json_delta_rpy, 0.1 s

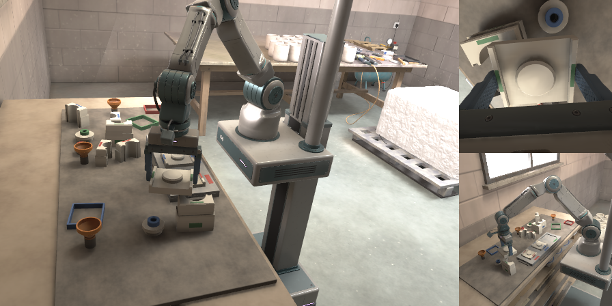R 478 361 132, 0 0 -100, 94 -34 0, 100. Base. Camera 698 1132 614, -38 -81 -45, -92 38 10

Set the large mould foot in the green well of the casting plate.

{"arm": {"position": {"x": -6.4, "y": -27.5, "z": -0.2}, "rotation": {"roll": -0.1, "pitch": -0.4, "yaw": 1.7}, "grip": 0.81}}
